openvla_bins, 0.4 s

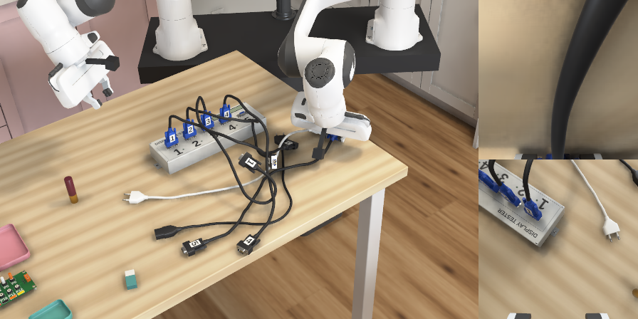R -329 -149 1584, 50 76 41, -35 61 -71, 39. L 242 -62 1709, 23 47 85, -91 -22 36, 30. Camera 1852, -6 -78 -63

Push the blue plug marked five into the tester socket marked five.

128 128 128 128 128 128 125 133 118 123 126 128 127 0
